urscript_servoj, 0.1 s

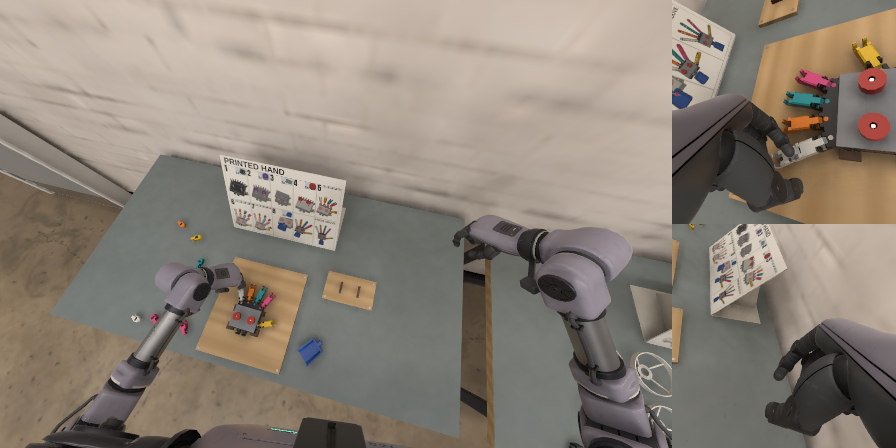R joints 3 51 135 66 -82 -6, 420 -302 299, 0 0 -100, 71 70 0, 13, tips 15 27 124, 22 66 125, 5 44 74, -11 40 66, -27 38 59. L joints -25 37 118 48 -73 -46, 279 370 48, -13 24 -96, -49 83 27, 13, tips 15 -27 125, 22 -66 126, 5 -44 74, -11 -40 66, -27 -37 59. Torso joints 604. Base. Camera 218 6 843, 39 4 -92, 11 -99 0
servoj([0.0572, 0.8831, 2.3495, 1.1479, -1.4396, -0.0987]) # right
rq_move(220) # right
set_thumb([0.015, 0.027, 0.124]) # right
set_index([0.022, 0.066, 0.125]) # right
set_middle([0.005, 0.044, 0.074]) # right
set_ring([-0.011, 0.040, 0.066]) # right
set_little([-0.027, 0.038, 0.059]) # right
servoj([-0.4387, 0.6542, 2.0624, 0.8436, -1.2671, -0.7968]) # left
rq_move(220) # left
set_thumb([0.015, -0.027, 0.125]) # left
set_index([0.022, -0.066, 0.126]) # left
set_middle([0.005, -0.044, 0.074]) # left
set_ring([-0.011, -0.040, 0.066]) # left
set_little([-0.027, -0.037, 0.059]) # left
set_torso([0.604])
set_base([0.000, 0.000, 0.0000])

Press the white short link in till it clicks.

rq_move(219) # right
set_little([-0.027, 0.037, 0.059]) # right
servoj([-0.4250, 0.6145, 2.0376, 0.8160, -1.2795, -0.8264]) # left
set_thumb([0.015, -0.027, 0.124]) # left
set_index([0.023, -0.066, 0.126]) # left
set_middle([0.005, -0.043, 0.073]) # left
set_ring([-0.012, -0.040, 0.065]) # left
set_little([-0.027, -0.038, 0.059]) # left
set_base([0.000, 0.000, 0.0001])
